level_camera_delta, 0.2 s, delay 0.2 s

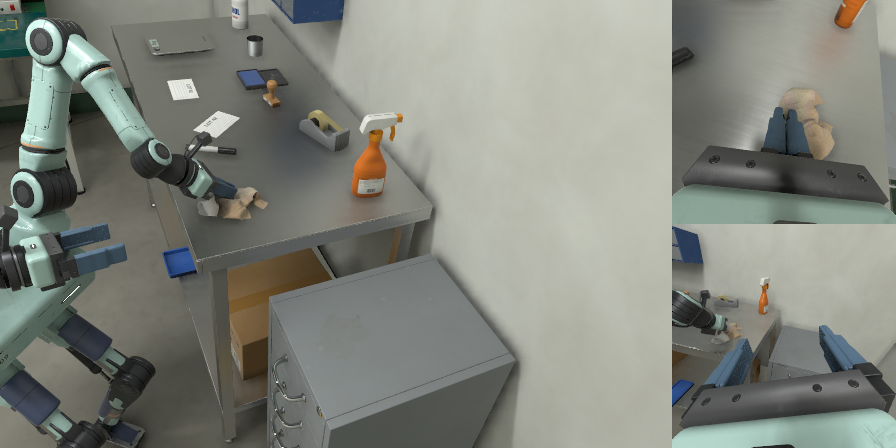R -315 651 669, 83 7 55, 54 -32 -78, 94. L -183 833 1060, 63 64 43, 56 0 -83, 6. Camera 1714, 6 65 76, 100 -9 0

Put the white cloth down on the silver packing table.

R500500500 L500498500500500500545
